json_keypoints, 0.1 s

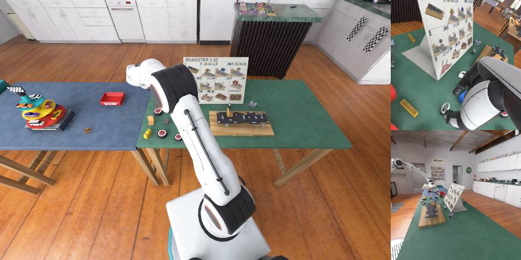R 735 -14 95, 19 -4 -98, -20 -98 0, 22, tips 21 36 176, 21 97 178, 9 62 105, -14 57 94, -31 56 84. Base. Camera 11 127 733, 56 -24 -79, -39 -92 0
{"arm": {"points": [711.4, -9.3, 213.1, 738.9, 6.4, 95.4, 730.5, -35.1, 95.5], "thumb": [20.9, 35.6, 176.5], "index": [21.4, 97.0, 178.2], "middle": [8.9, 61.5, 105.2], "ring": [-14.4, 57.4, 93.8], "little": [-30.7, 55.7, 84.1]}, "base": [0.0, 0.0, 0.000]}

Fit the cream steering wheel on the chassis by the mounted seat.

{"arm": {"points": [710.1, -9.4, 205.0, 738.9, 6.7, 87.7, 730.1, -35.0, 87.6], "thumb": [21.0, 35.4, 176.5], "index": [21.1, 97.4, 178.1], "middle": [8.7, 61.4, 105.2], "ring": [-14.5, 57.4, 93.0], "little": [-29.6, 55.8, 83.9]}}
